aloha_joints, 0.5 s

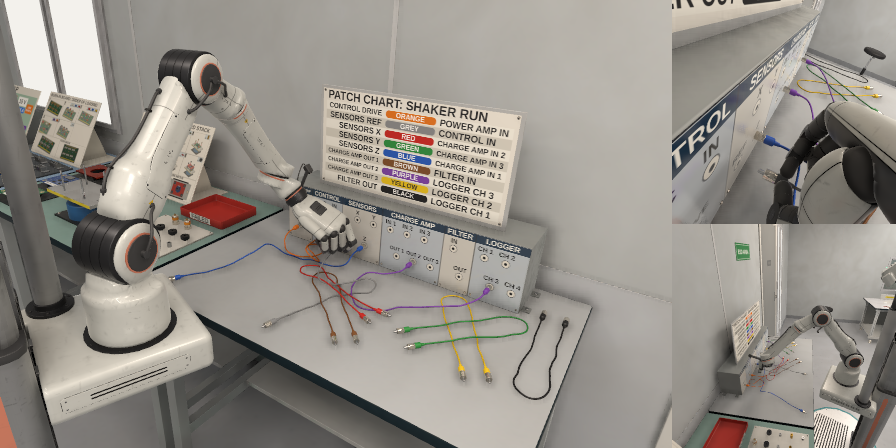R joints -29 34 105 -76 58 134, 668 155 41, 30 7 -95, 34 -94 4, 0, tips 25 54 154, 26 81 156, 9 64 89, -15 61 79, -31 59 72. Torso joints 501. Base. Camera -87 -875 705, 54 74 -41, 82 -58 3
[-0.501, 0.597, 1.827, -1.324, 1.008, 2.336, 0.00, 0.025, 0.054, 0.154, 0.026, 0.081, 0.156, 0.009, 0.064, 0.089, -0.015, 0.061, 0.079, -0.031, 0.059, 0.072, 0.501, 0.000, 0.000, 0.000]

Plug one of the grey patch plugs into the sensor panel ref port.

[-0.491, 0.655, 1.713, -1.286, 1.033, 2.230, 0.00, 0.027, 0.069, 0.146, 0.029, 0.066, 0.148, 0.009, 0.064, 0.089, -0.015, 0.061, 0.079, -0.030, 0.059, 0.072, 0.501, 0.000, 0.000, 0.000]
